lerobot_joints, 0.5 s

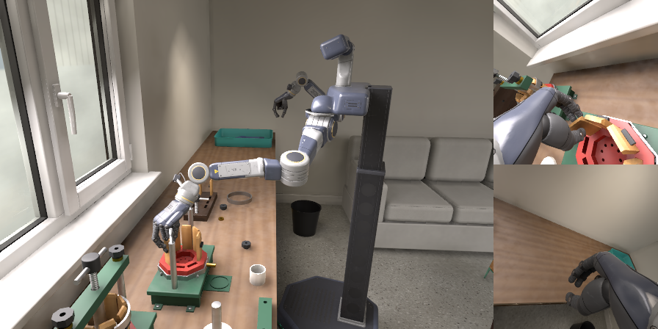R joints 85 83 -49 114 78 -99 30, 397 -376 404, 0 0 -100, 99 -17 0, 16, tips 15 31 124, 23 63 126, 6 62 126, -10 40 66, -22 39 59. L joints 79 75 -82 51 50 -56 38, 463 714 174, -1 2 -100, -52 -85 -1, 16, tips 15 -31 124, 24 -63 125, 7 -63 125, -10 -42 58, -22 -41 52. Torso joints 612. Base. Camera -85 1499 735, 33 -89 -31, -94 -35 1
{"right_j1.pos": 85.0, "right_j2.pos": 82.6, "right_j3.pos": -49.1, "right_j4.pos": 114.0, "right_j5.pos": 77.9, "right_j6.pos": -99.4, "right_j7.pos": 29.9, "right_grip.pos": 17, "right_thumb_x.pos": 15.3, "right_thumb_y.pos": 31.4, "right_thumb_z.pos": 124.1, "right_index_x.pos": 23.3, "right_index_y.pos": 62.7, "right_index_z.pos": 125.8, "right_middle_x.pos": 6.4, "right_middle_y.pos": 62.4, "right_middle_z.pos": 125.7, "right_ring_x.pos": -9.8, "right_ring_y.pos": 40.0, "right_ring_z.pos": 66.1, "right_little_x.pos": -21.5, "right_little_y.pos": 39.3, "right_little_z.pos": 59.2, "left_j1.pos": 78.6, "left_j2.pos": 75.1, "left_j3.pos": -82.5, "left_j4.pos": 51.4, "left_j5.pos": 50.2, "left_j6.pos": -55.7, "left_j7.pos": 38.5, "left_grip.pos": 17, "left_thumb_x.pos": 15.0, "left_thumb_y.pos": -31.3, "left_thumb_z.pos": 124.5, "left_index_x.pos": 23.7, "left_index_y.pos": -62.5, "left_index_z.pos": 125.1, "left_middle_x.pos": 7.0, "left_middle_y.pos": -62.9, "left_middle_z.pos": 125.1, "left_ring_x.pos": -10.4, "left_ring_y.pos": -41.5, "left_ring_z.pos": 58.2, "left_little_x.pos": -22.2, "left_little_y.pos": -40.6, "left_little_z.pos": 52.5, "t1.pos": 612.4, "forward.pos": 0.0, "left.pos": 0.0, "turn_left.pos": 0.0}

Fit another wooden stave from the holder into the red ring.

{"right_j1.pos": 85.0, "right_j2.pos": 82.3, "right_j3.pos": -49.3, "right_j4.pos": 114.1, "right_j5.pos": 77.7, "right_j6.pos": -99.3, "right_j7.pos": 29.8, "right_grip.pos": 16, "right_thumb_x.pos": 15.4, "right_thumb_y.pos": 31.8, "right_thumb_z.pos": 124.1, "right_index_x.pos": 23.8, "right_index_y.pos": 62.1, "right_index_z.pos": 125.3, "right_middle_x.pos": 6.4, "right_middle_y.pos": 62.4, "right_middle_z.pos": 125.7, "right_ring_x.pos": -9.8, "right_ring_y.pos": 40.1, "right_ring_z.pos": 66.3, "right_little_x.pos": -20.9, "right_little_y.pos": 39.0, "right_little_z.pos": 59.5, "left_j1.pos": 78.4, "left_j2.pos": 80.7, "left_j3.pos": -81.2, "left_j4.pos": 58.2, "left_j5.pos": 51.9, "left_j6.pos": -63.9, "left_j7.pos": 42.5, "left_grip.pos": 23, "left_thumb_x.pos": 15.0, "left_thumb_y.pos": -27.8, "left_thumb_z.pos": 124.7, "left_index_x.pos": 23.7, "left_index_y.pos": -65.5, "left_index_z.pos": 125.1, "left_middle_x.pos": 6.0, "left_middle_y.pos": -65.3, "left_middle_z.pos": 125.7, "left_ring_x.pos": -9.3, "left_ring_y.pos": -39.0, "left_ring_z.pos": 63.5, "left_little_x.pos": -21.2, "left_little_y.pos": -39.6, "left_little_z.pos": 58.5, "t1.pos": 613.8, "forward.pos": 0.0, "left.pos": 0.1, "turn_left.pos": 0.0}
